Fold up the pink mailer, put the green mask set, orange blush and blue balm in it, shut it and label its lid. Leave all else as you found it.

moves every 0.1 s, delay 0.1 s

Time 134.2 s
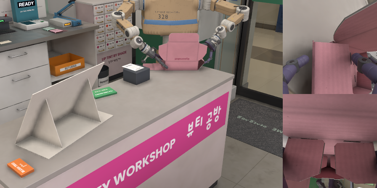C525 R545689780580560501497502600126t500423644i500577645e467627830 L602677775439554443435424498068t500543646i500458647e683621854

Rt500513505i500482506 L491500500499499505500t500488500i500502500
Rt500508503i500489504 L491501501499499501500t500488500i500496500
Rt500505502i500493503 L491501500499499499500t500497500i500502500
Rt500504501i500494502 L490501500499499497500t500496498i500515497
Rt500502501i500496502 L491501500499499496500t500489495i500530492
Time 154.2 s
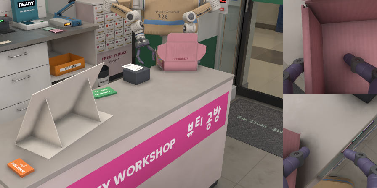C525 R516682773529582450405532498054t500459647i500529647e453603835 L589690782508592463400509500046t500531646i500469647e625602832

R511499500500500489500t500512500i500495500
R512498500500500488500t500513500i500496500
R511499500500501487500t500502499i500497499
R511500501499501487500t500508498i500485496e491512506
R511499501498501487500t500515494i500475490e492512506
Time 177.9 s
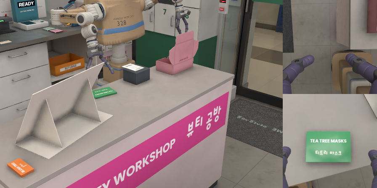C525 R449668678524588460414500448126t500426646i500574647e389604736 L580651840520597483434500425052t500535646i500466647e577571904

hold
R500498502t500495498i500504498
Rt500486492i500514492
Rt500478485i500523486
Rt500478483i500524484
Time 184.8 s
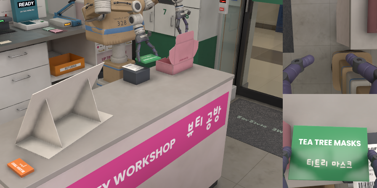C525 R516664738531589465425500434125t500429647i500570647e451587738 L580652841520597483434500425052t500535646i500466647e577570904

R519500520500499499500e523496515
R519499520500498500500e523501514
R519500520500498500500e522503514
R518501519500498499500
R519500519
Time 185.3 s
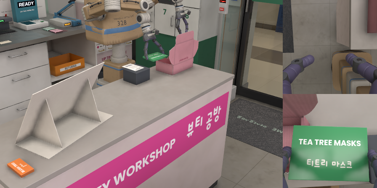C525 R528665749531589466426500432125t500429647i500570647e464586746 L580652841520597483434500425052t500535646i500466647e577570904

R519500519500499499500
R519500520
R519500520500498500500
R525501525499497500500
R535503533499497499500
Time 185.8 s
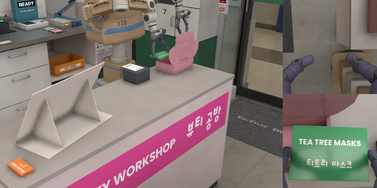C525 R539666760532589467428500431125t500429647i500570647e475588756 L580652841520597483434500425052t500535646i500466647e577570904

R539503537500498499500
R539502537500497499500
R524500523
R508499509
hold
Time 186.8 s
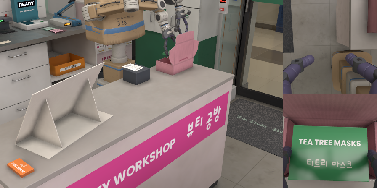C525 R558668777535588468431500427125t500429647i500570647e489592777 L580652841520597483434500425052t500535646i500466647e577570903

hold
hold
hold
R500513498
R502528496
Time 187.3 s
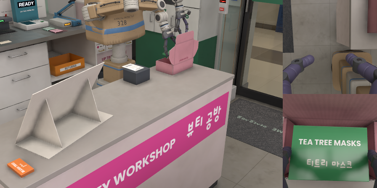C525 R558668777535588468431500427125t500429647i500570647e488592776 L580652841520597483434500425052t500535646i500466647e577570903

R503534495
R503533495
R501527497e505526501
R500522498e503525499
R499517499e501519499
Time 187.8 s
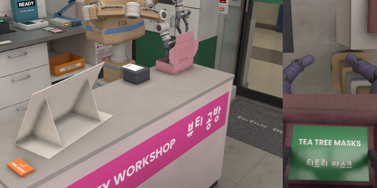C525 R560685775534588467431500427125t500429647i500570647e491604776 L580652841520597483434500425052t500535646i500466647e577570903

R498513500e501514501
R498506500e501505502
R498501500e501503502
Re501502502
hold
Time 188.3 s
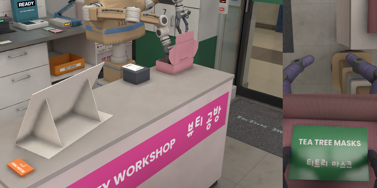C525 R560691774535588467431500427125t500429647i500570647e491609776 L580652841520597483434500425052t500535646i500466647e577570903

Rt500505501i500492502
Rt500502501i500497501
Rt500499500i500501500
Rt500497500i500503500
Rt500495499i500505499
Rt500493496i500508497
Rt500495497i500505497
Rt500498498
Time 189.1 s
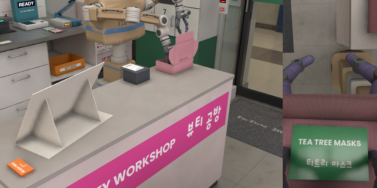C525 R560691774535588467431500427126t500423645i500575646e491609776 L580652841520597483434500425052t500535646i500466647e577570903

Ri500501499
Ri500501500
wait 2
R498496500
R498484500
R498470500
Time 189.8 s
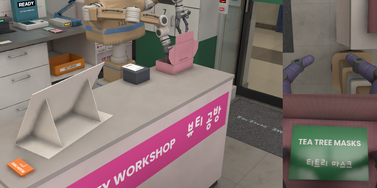C525 R560691774535588467431500427126t500421643i500579644e491609776 L580652841520597483434500425052t500535646i500466647e577570903

R498460500
R497457500
R493457496498500501500e496471503
R488459491497500503500e493465504
R483470488496500503500e492469502
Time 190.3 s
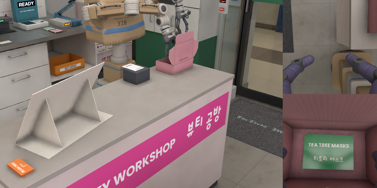C525 R559671774534588467431499427126t500421643i500579644e489596775 L580652841520597483434500425052t500535646i500466647e577570903

R480480486494499504500e491477499
R479486485494499504500e492481499
R479486484494500504500e491481500
R480486485494500504500e491482501
R479485485494499504500e491482501
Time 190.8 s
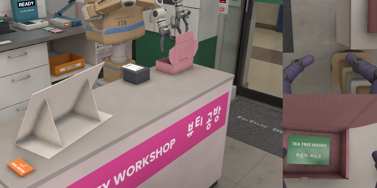C525 R550660766529586458433487427126t500421643i500579644e484582774 L580652841520597483434500425052t500535646i500466647e577570903

R479485485494499504500e490481502
R479486485494500504500e490482504
R479486484495500504500e490482505
R480486485495500504500
R480485485494499504500
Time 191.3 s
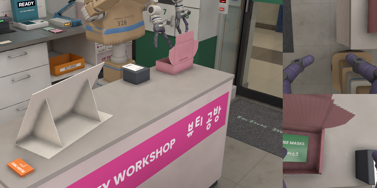C525 R539653757524583449435475428126t500421643i500579644e477571775 L580652841520597483434500425052t500535646i500466647e577570904

R480486485494499504500
R479486485494500504500e491489501
R479486485494500504500e490486506
R479485485494499504500e489487504
R480486485494499503500e490491500
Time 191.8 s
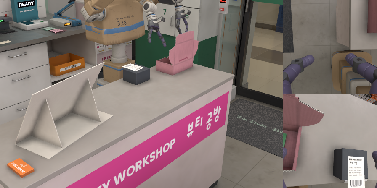C525 R528645748519578440438462431126t500421643i500579644e471563775 L580652841520597483434500425052t500535646i500466647e577570904

R480486484494500503500
R480486485494500504500
R480486485494500504500
R479485485494499504500e489490503
R479486485495499504500e489488507
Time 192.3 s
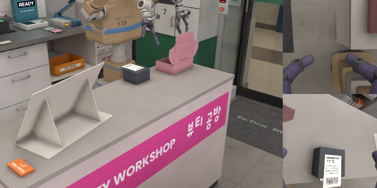C525 R518638740515572432442451435126t500421643i500579644e465558775 L580652841520597483434500425052t500535646i500466647e577571904

R479486485495500504500e489490506
R479486485494500504500
R480486485494499503500
R480486484494499503500
R479486484494500504500
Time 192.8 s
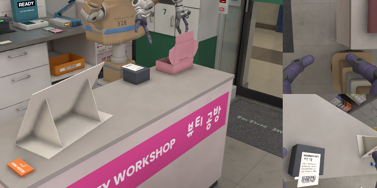C525 R508630731511565425447440440126t500421643i500579644e458552777 L580652841520597483434500425052t500535646i500466647e577571904

R479486485494500504500
R480486486494499504500
R480486485494499503500
R479486485494500503500
R479486485494500504500
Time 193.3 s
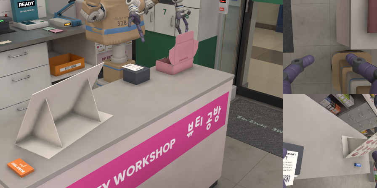C525 R497623722508557418452431446126t500421643i500579644e451549775 L580652841520597483434500425052t500535646i500466647e577571904

R480486485494500504500
R480486485494499504500
R480487485494499503500e489496499
R479486485494500503500
R480486487494500503500
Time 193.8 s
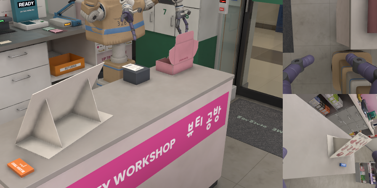C525 R487616713506548413458422454126t500421643i500579644e443547774 L580652841520597483434500425052t500535646i500466647e577571904

R488492492
R495497497499500501500
hold
hold
hold
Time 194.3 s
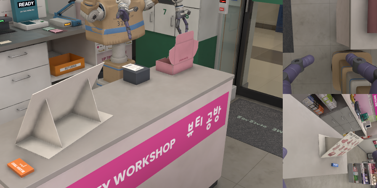C525 R481612709504544410461418458126t500421643i500579644e440546773 L580652841520597483434500425052t500535646i500466647e577571904

Rt500501501i500499501
Rt500502501i500497501
Rt500504502i500496502
Rt500504502i500496502
Rt500503502i500497502
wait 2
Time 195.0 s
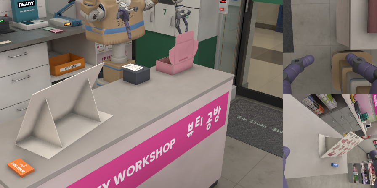C525 R482612709504544410461418458126t500425645i500575646e440546773 L580652841520597483434500425052t500535646i500466647e577571904

hold
R501507503503499497500t500506500i500494500 L492500491499508500500
R502515505507499494500t500512500i500488500 L485502481498515500500
R503517504509499492500t500511500 L482502478497517500500
R503517504509499492500t500510500i500490500 L481501478497518500500
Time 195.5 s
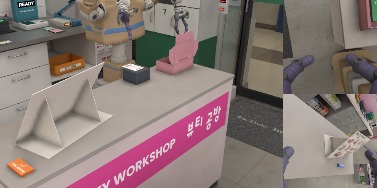C525 R483617711508549413456424452115t500434646i500566647e439547771 L576653835517596478423499436052t500535646i500466647e577571901

R503518505509499493500t500507500i500489500e492508481 L481502478497518500500
R503518506509499493500t500506500i500489500e491511476 L482502478497518500500
R503518505509499492500t500505500i500489500e491512477 L482502478497518500500
R503518505508499492500t500506500i500496500e491511481 L482502479496517500500
R503517506508499492500t500507500i500496500e490514480 L482502479496517500500
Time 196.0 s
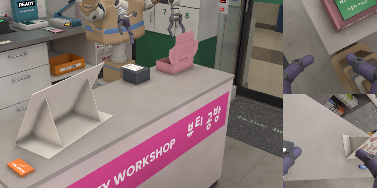C525 R485628713517561423447439440089t500444646i500551647e433551761 L566654822508595469406497465052t500535646i500466647e577572894

R503517506509499492500t500508500i500496500e488517476 L482502478497518500500
R503518505509499493500t500498500e489517477 L483502478497518500500
R503519504509499493500t500501500i500489499 L482502478497518500500
R503518505509499492500t500501500i500499500e488519480 L483502479497517500500
R503517506509499492500t500504500e487522479 L483502479497517500500
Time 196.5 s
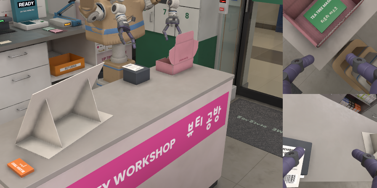C525 R488639716527570434441458431077t500449646i500543647e427559750 L557656810497593464400496498052t500535646i500466647e577575886

R503517506508499493500i500504500e487523480 L483502479497518500500
R504518506508499492500e487526480 L483502478496518501500
R504518505509499492500e485528480 L483502478496517501500
R504518505509499492500e484528482 L482503479497518500500
R503517505508499493500e485527485 L483503479497517500500
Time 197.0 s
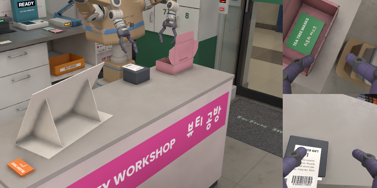C525 R490649718539575447438479425077t500453646i500546647e420571740 L547658797483591462405496532052t500535646i500466647e575578876

R503518506508499493500e484531485 L483502479497517500500
R504518507509499492500e482535486 L483501478496518500500
R504516506508499492500e482532490 L483502479496518500500
R502509504505499495500e489520495 L483502479497517500500e481500477
R501502503 L484502480497516500500e475492477
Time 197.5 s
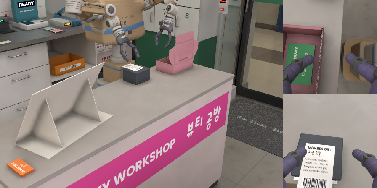C525 R493659721550577459437499422077t500453646i500546647e411587733 L537660784471589465421498561052t500535646i500466647e569582865

L491500488498510500500e482493485
hold
L501499502499500500500
hold
hold
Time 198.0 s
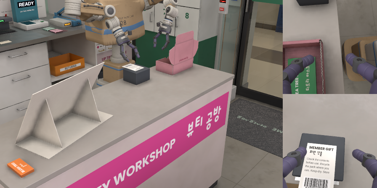C525 R493660721550576460438500422077t500453646i500546647e410589732 L534661780467588467429500571052t500535646i500466647e563579859

hold
hold
R500498503
hold
hold
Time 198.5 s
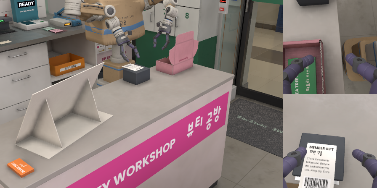C525 R493660721550576460438500422077t500453646i500546647e410589732 L534661780467588467429500570052t500535646i500466647e563579859

R500498501
hold
B500499500
B500495500
B500490500
B501485500
B501480500
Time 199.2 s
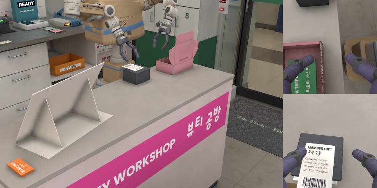C525 R492659720550576460437500422077t500453646i500546647e408589731 L533660778467588467429500570052t500535646i500466647e561579857

B501475500
B501470500
B501466500
B501461500
B501457500
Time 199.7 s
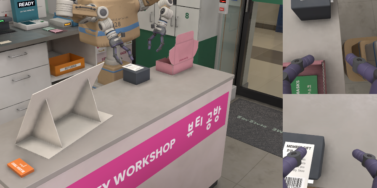C525 R482659709550577460437500422077t500453646i500546647e399589719 L523661767467588467429500570052t500535646i500466647e552579846

B501452500
B502448500
B502446500
B502441500
B502439500
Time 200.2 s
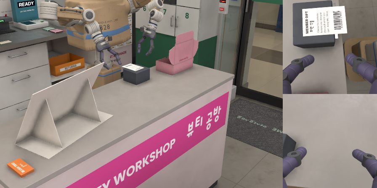C525 R465659688550576460438500422077t500453646i500546647e382589699 L506660747467588467429500570052t500535646i500466647e535579826

B502437500
B502433500
B502431500
B502431500
B502427500
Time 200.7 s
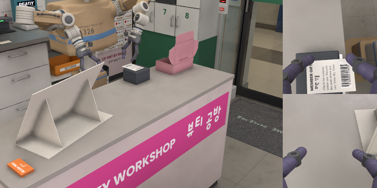C525 R442660661550577460438500422077t500453646i500546647e359589672 L483661719467588467429500570052t500535646i500466647e512579799

B502426500
B502426500
B502427500
B503427500
L501498503 B503425500
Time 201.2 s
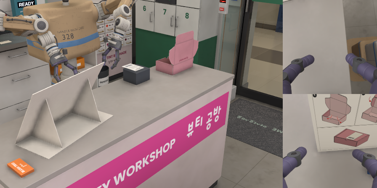C525 R416660630550577460438500422077t500453646i500546647e333589641 L457661689467589467429500570052t500535646i500466647e486579768

B502426500
B502429500
B502429501
B502431501
B502432500
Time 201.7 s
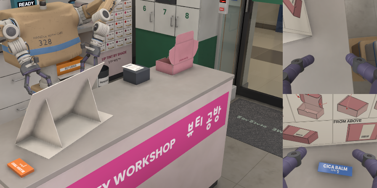C525 R391659600550576460438500422077t500453646i500546647e308589611 L432660659467588467429500570052t500535646i500466647e460579738

B502436500
B502439500
B502441500
B502445500
B501449500
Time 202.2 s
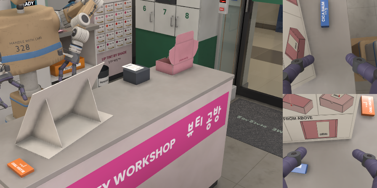C525 R369659573550577460438500422077t500453646i500546647e286589584 L409660632467588467429500570052t500535646i500466647e438579711

B501454500
B501457500
B501460500
B501465500
B501470500
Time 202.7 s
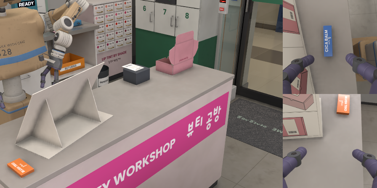C525 R352659554550576460438500422077t500453646i500546647e269589565 L393660613467588467429500570052t500535646i500466647e422579692

B501475500
B501480500
B501485500
B500490500
hold
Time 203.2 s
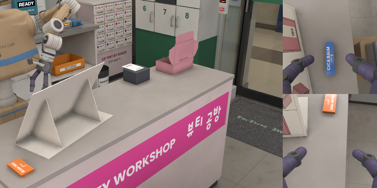C525 R344659544550576460438500422077t500453646i500546647e261589555 L385660603467588467429500570052t500535646i500466647e414579682

hold
hold
hold
hold
hold
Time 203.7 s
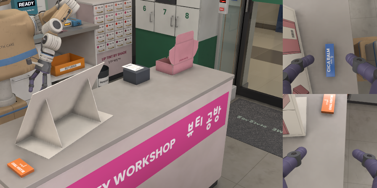C525 R343659544550576460438500422077t500453646i500546647e260589554 L384660602467588467429500570052t500535646i500466647e413579681

hold
hold
R517502488
R533506473500500501500
R540508467
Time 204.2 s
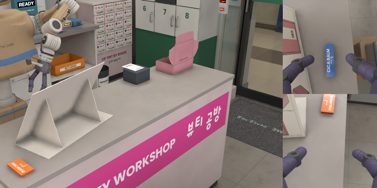C525 R346660541550577460438500422077t500453646i500546647e262589554 L384660602467588467429500570052t500535646i500466647e413579681

R539507468500501500500
R538506469500501500500e537503500
R539506468500500500500
R539506468500500500500
R539506468
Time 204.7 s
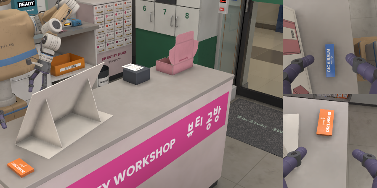C525 R367665523548578461437500422077t500453646i500546647e282592553 L384660602467588467429500570052t500535646i500466647e413579681

R538506468
R536506470499500500500
R522503483
R508499496
R500497501
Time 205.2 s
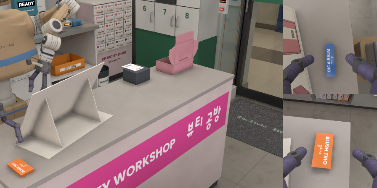C525 R386670507547579461437500422077t500453646i500546647e304599558 L384660602467588467429500570052t500535646i500466647e413579681

hold
R501500502500501500500t500504500i500495500 L500502502t500495500i500505500
R505512503500502500500 L502519502t500497500
R509525504500503499500t500504500 L503537503t500496500e502518490
R511530504500504499500t500503500 L502544503t500496500i500506499e500520488
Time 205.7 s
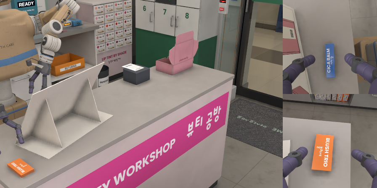C525 R387672507547579460436500423071t500455647i500543647e306600558 L384664602467589467429500570047t500532646i500469647e413581680

R510529504500504500500i500496500 L502543503t500500501i500501500e499522488
R507526504t500506499i500490499 L502539503t500499500e499522489
R504521503t500502500i500497500 L501531503t500501500e498521489
R502518502t500499500i500502500 L499525502e498517492
R500516501t500498500 L499520502e498515493
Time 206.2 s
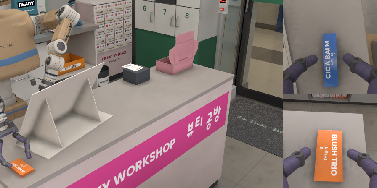C525 R392687508545579459432500426058t500461646i500536646e314612562 L386686603467588467429500570042t500530646i500471647e413591675

R500508501i500504500 L500510501e499508497
R499502502 L500503502e499506497
Le500502500
R498500502i500502501 Li500499500
hold
